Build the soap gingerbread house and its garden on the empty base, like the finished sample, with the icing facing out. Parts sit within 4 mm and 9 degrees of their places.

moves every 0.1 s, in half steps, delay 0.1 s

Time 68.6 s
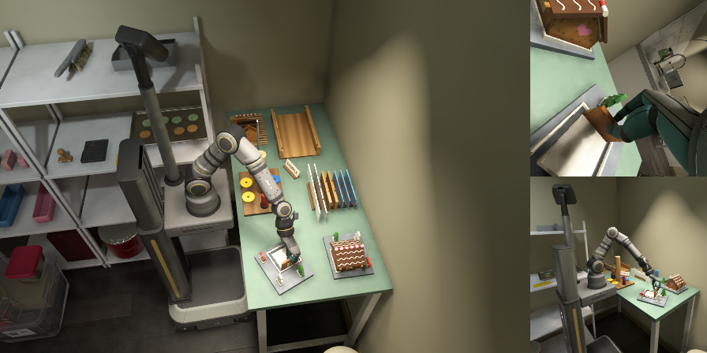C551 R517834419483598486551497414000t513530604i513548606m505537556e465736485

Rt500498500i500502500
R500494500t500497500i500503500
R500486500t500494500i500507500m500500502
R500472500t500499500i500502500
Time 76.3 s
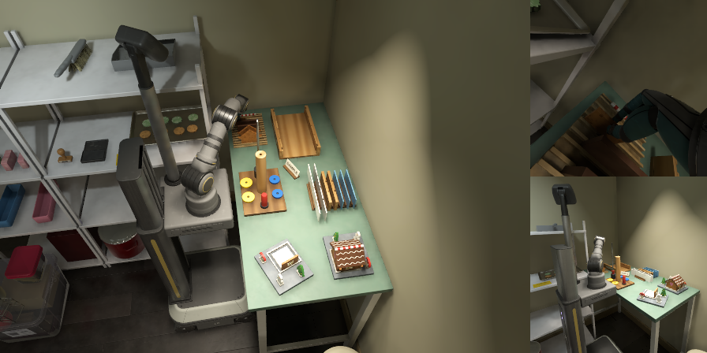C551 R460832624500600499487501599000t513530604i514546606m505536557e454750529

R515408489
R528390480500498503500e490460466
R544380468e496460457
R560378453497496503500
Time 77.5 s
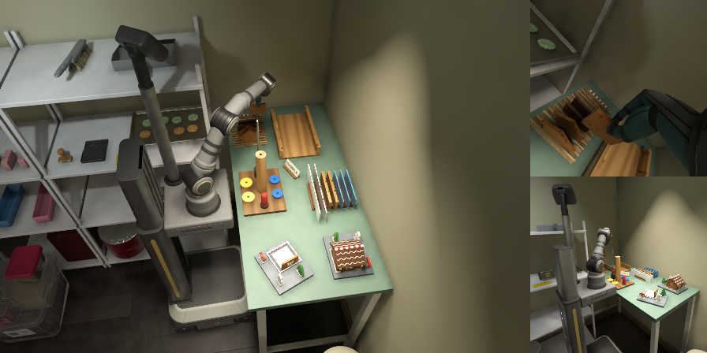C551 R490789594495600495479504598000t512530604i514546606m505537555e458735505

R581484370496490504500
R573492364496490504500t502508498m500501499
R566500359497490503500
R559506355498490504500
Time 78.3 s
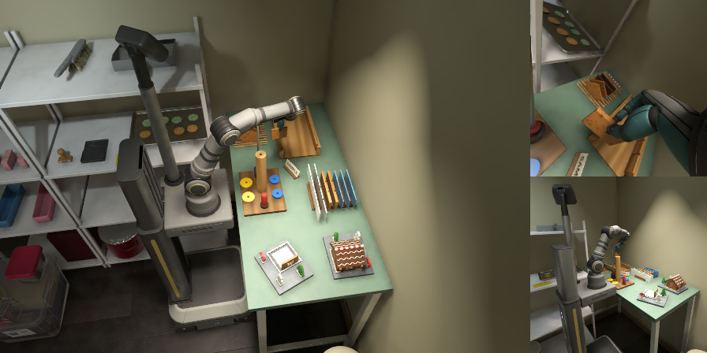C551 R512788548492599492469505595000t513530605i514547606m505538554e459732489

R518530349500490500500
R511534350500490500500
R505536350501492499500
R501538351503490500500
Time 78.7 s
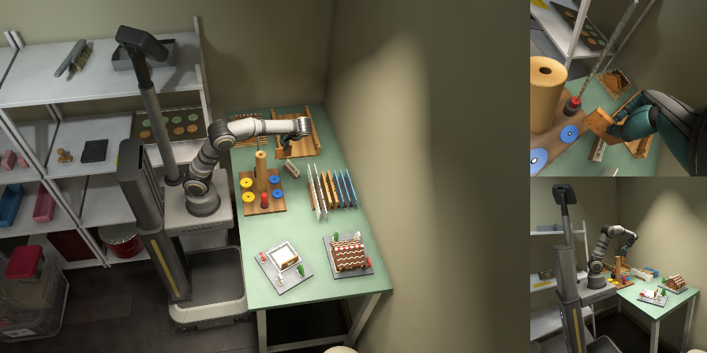C551 R515794523492599493463504593000t513530605i514547606m505538554e456731483

R498540351503490500500
R492542351501490499500
R489544354501492499500
R487548354503492497500
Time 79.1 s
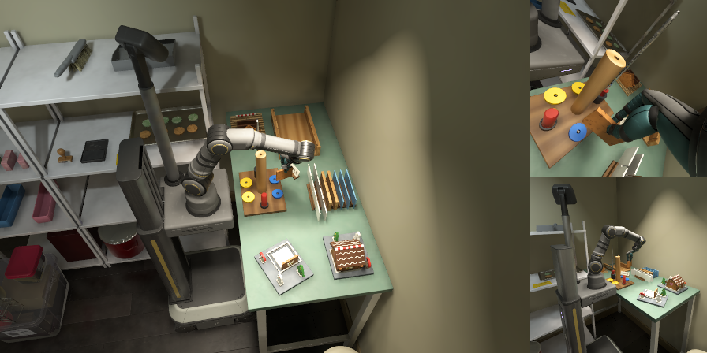C551 R514800501493600494459503591000t513531605i514547606m505538554e456731478

R485550355503492497500
R482552355503492497500
R482552358503492497500
R482554358504492496500
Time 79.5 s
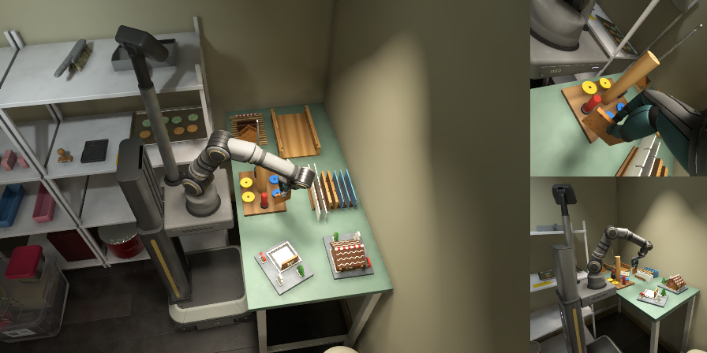C551 R512808477495600496455501589000t513531605i514547606m505538554e457732472

R482558361504492496500
R482560366504492496500
R484558378502494496500
R488554396502494496500
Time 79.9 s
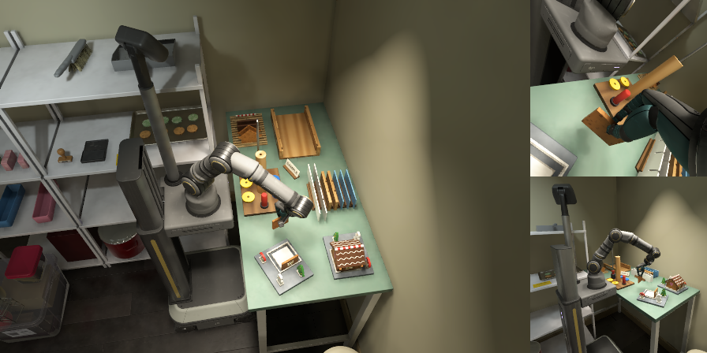C551 R509818453498600499451500587000t513531605i514547606m505538554e461738462

R492550418
R493544443
R496536466
R499526484
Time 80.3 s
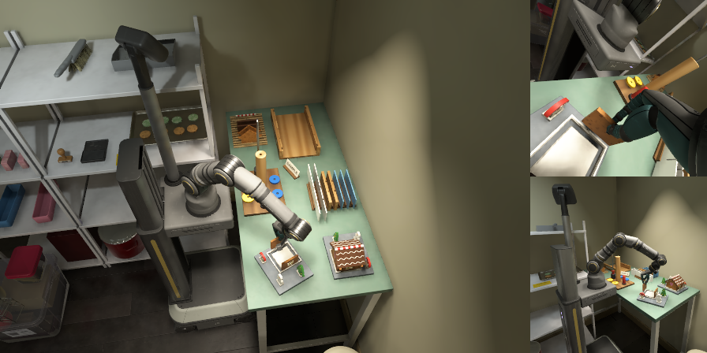C551 R507827437499600500449499586000t513531605i514547606m505538554e465745454

hold
hold
hold
hold
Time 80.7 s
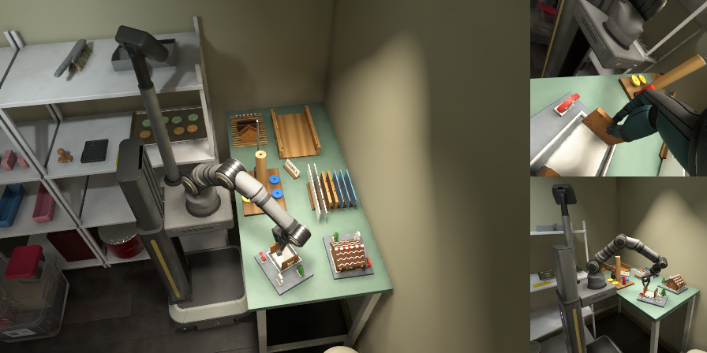C551 R506830436500600500449500586000t513531605i514547606m505538554e466746453

hold
hold
R500500503
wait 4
R501500501503500500500
R503502503506502503500
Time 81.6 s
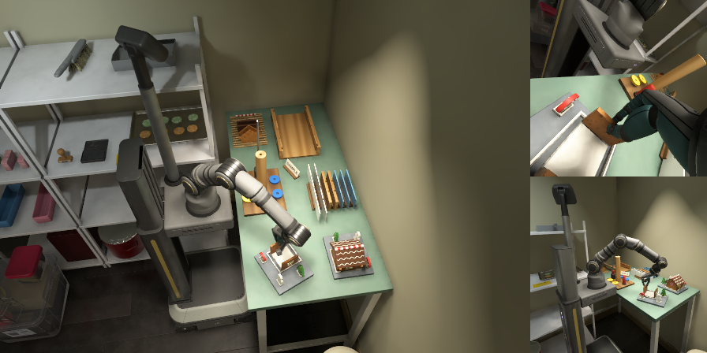C551 R506830436500600500449500586000t513531605i514547606m505538554e466746453

R503506503507502504500
R501508501506502503500
R501510501
R500512500
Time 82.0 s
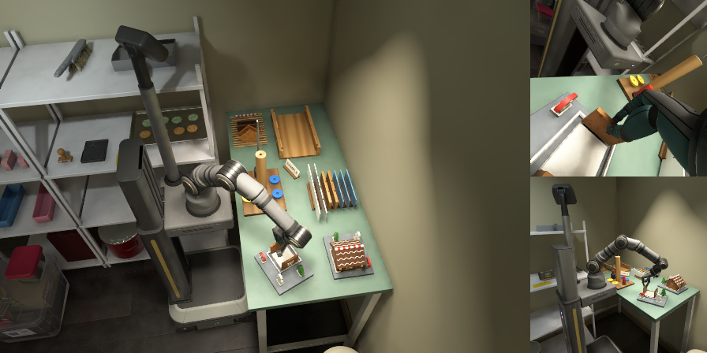C551 R507831437498600503450496586000t513531605i514547606m505538554e467747452

R500512500
R500512500
R500510500
hold
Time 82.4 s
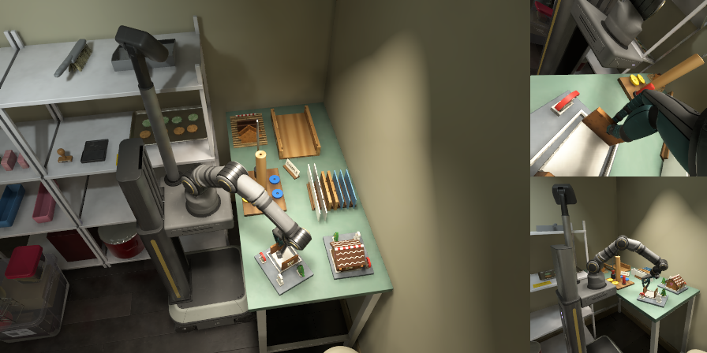C551 R507833437498600503450496586000t513531605i514547606m505538554e467748452

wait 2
Rt501505499i501494498
R501498501t500502499i500498499
R500496500t500499500i500501500
Rt500499500i500501500
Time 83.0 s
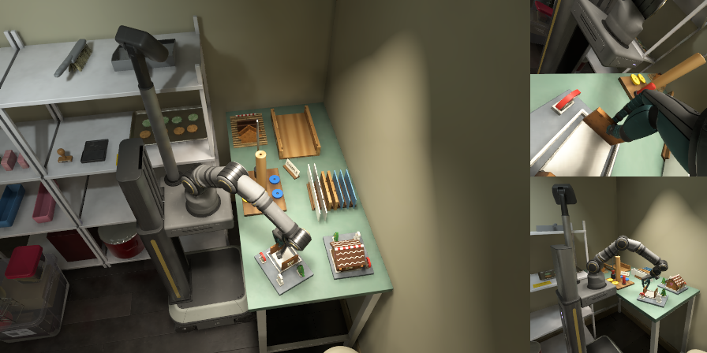C551 R507834437498600503450496586000t513530605i513547606m505538554e467748452

R500496500t500498500i500502500
R500494500t500498500i500502500
R501486501t500495500i499507500m500500501
R501474501t500498500i499503500m500500502
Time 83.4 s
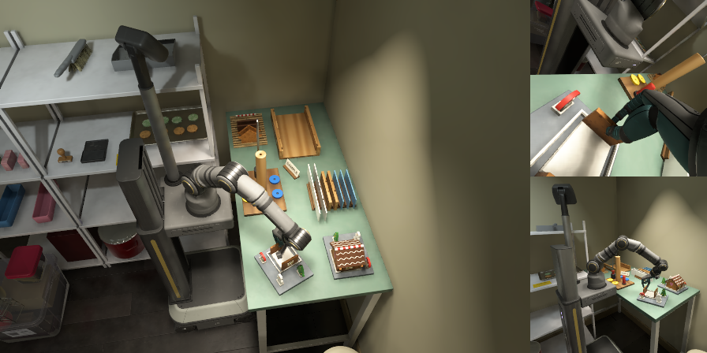C551 R506833437498600503450496586003t513528605i513549606m505538554e467748452

R504456510t500498500i499503500m500498504
R506442524499498499500i500501499m500498504
R512438557497496500500m500500502
R519440591497494500500m500500502
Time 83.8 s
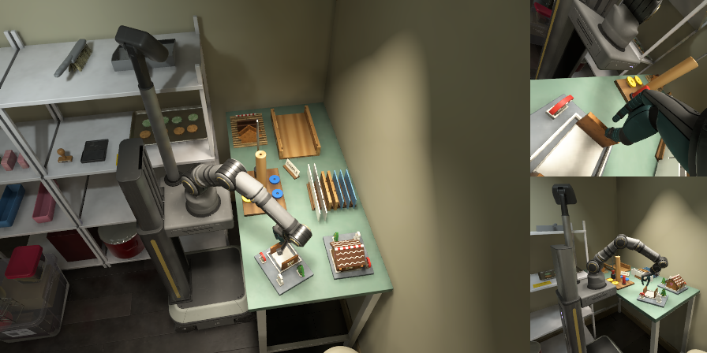C551 R507827438498600503450496586006t513525605i513553606m506536558e465745453

R528444621497494500500m500500502
R531446638496496498500m500500503
R530448647496496498500
R527452650
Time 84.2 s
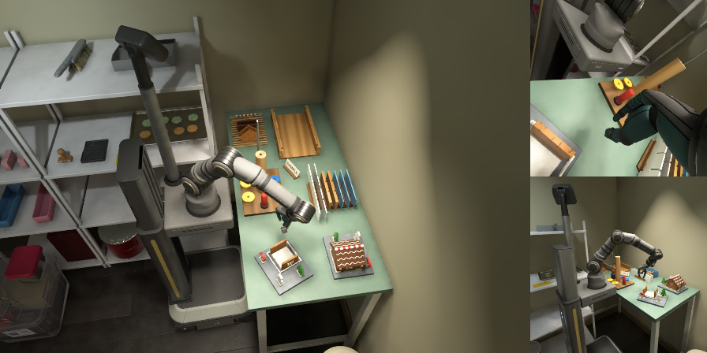C551 R512816459499600500447499585007t513525605i513553605m506536561e462737465

R524456652499498499500
R520458654499500499500
R517458653499500499500
R515460653499502499500
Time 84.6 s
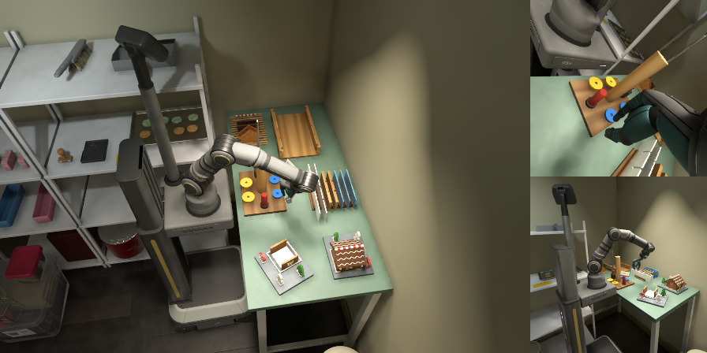C551 R516809484500600498446501584007t513525605i513554605m506536562e460734473

R510462655500502497500
R506464656500502497500
R500466656500504497500
R496470657500506497500
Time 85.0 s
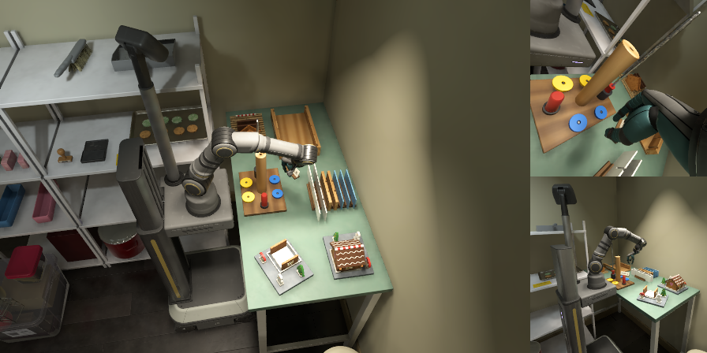C551 R518803507501600497446503584007t513525605i513554605m506536562e460733479

R490470657502508496500
R485472657502508496500
R478472655502508496500
R471474653502510496500
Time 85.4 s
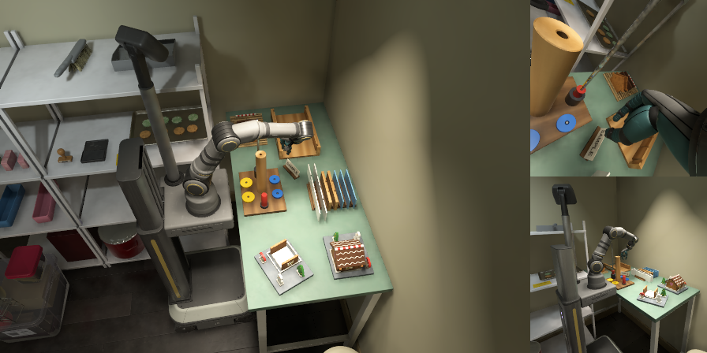C551 R517798534502600497450504586007t513525605i513554605m506536562e461733485

R462478653504512496500
R454480650504514496500
R443484647504516496500
R433488642504520496500
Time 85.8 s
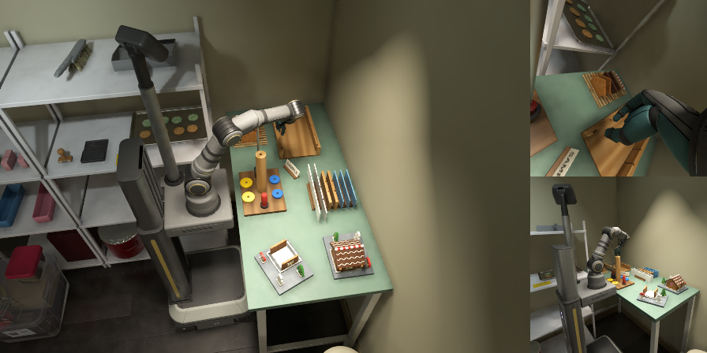C551 R511794560504600497455504589007t513525605i513554605m506536562e461734493

R419498633506522495500
R408506624507524493500
R394522610507526493500
R388540597509528495500
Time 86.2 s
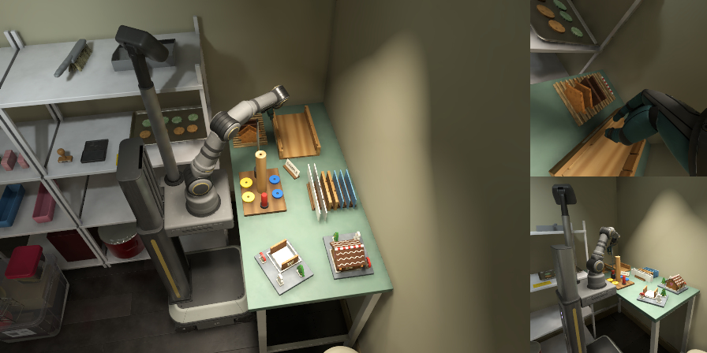C551 R496794586507600499468503595007t513525605i513554605m506536562e456733501

R390568575507528496500
R402590556507524496500
R425604534506518497500
R451602518
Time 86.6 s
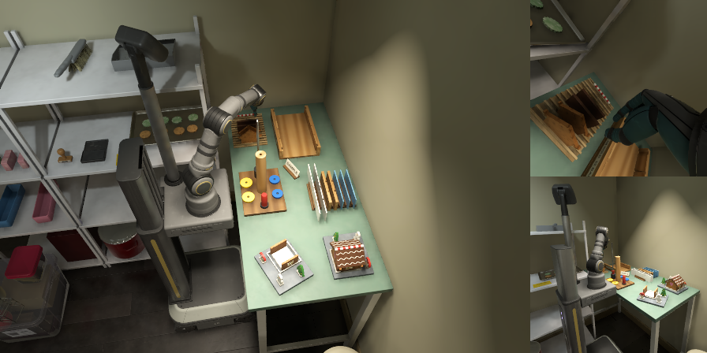C551 R478806599510600501483501599007t513525605i513554605m506536562e451732506

R476584506
R491562503500502500500
R499536499
hold
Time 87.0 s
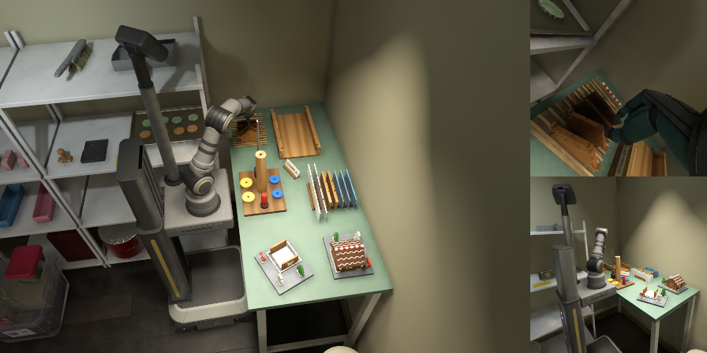C551 R474819601510599502486500599007t513525605i513554605m506536562e454735509

hold
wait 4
R502498496
hold
hold
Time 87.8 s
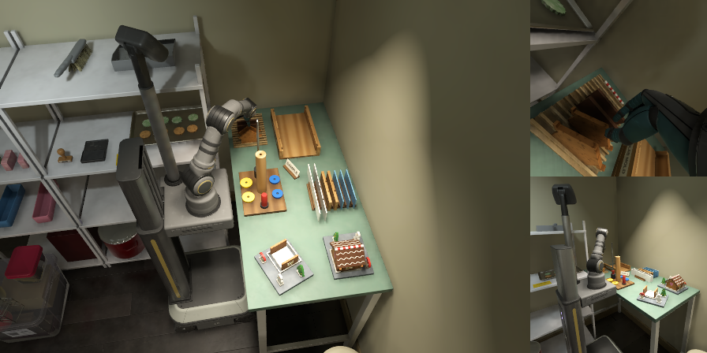C551 R474821601510599502487500599007t513525605i513554605m506536562e454735509

R503498497
hold
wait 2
R500508500
R500516500
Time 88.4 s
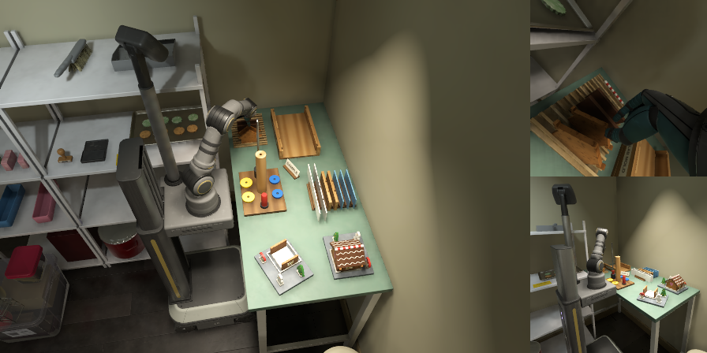C551 R474821600510599502487500599007t513525605i513554605m506536562e454735509

R500526500
R500530497t500504500i500498500
R500526497t500506500i500496500
R500518497
